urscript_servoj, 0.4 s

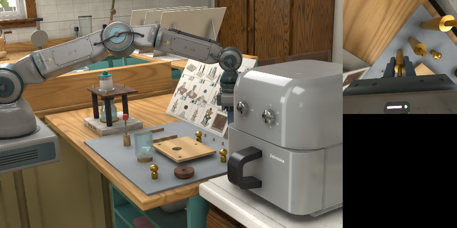R joints 21 67 -26 44 25 72 5, 672 -353 971, 1 -1 -100, -70 -71 0, 21. Torso joints 598. Base. Camera -154 -1482 1422, 46 85 -27, 87 -48 -5
servoj([0.3635, 1.1711, -0.4536, 0.7671, 0.4341, 1.2615, 0.0916])
rq_move(205)
set_torso([0.598])
set_base([0.000, 0.000, 0.0000])

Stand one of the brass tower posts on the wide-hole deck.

servoj([0.3671, 1.1386, -0.4572, 0.7397, 0.4236, 1.3180, 0.1007])
rq_move(254)
set_base([0.000, 0.000, -0.0002])
